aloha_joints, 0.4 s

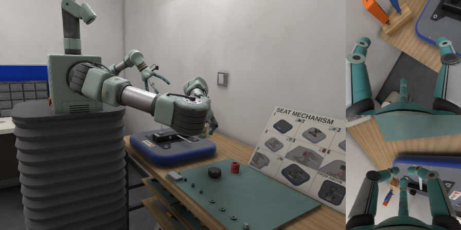R joints 69 58 -68 120 -138 85 74, 521 -227 152, 44 26 -86, -75 64 -19, 22, tips 0 -19 147, 17 9 147, -16 10 147. L joints 63 61 -38 113 -132 103 -109, 535 305 266, 50 -31 -81, -51 -86 1, 142, tips 0 82 147, 71 -41 147, -71 -41 147. Torso joints 413. Base. Camera -96 -1061 479, 46 85 -24, 88 -47 3
[1.092, 1.065, -0.659, 1.974, -2.309, 1.793, -1.895, 1.00, 0.000, 0.082, 0.147, 0.071, -0.041, 0.147, -0.071, -0.041, 0.147, 1.203, 1.009, -1.190, 2.096, -2.405, 1.491, 1.286, 0.15, 0.000, -0.019, 0.147, 0.017, 0.009, 0.147, -0.016, 0.010, 0.147, 0.413, 0.000, 0.000, 0.000]

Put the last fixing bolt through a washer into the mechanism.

[1.093, 1.064, -0.660, 1.972, -2.310, 1.794, -1.896, 1.00, 0.000, 0.082, 0.147, 0.071, -0.041, 0.147, -0.071, -0.041, 0.147, 1.190, 1.284, -1.245, 2.268, -2.591, 1.546, 1.218, 0.15, 0.000, -0.019, 0.147, 0.017, 0.009, 0.147, -0.017, 0.010, 0.147, 0.413, 0.000, 0.000, 0.000]
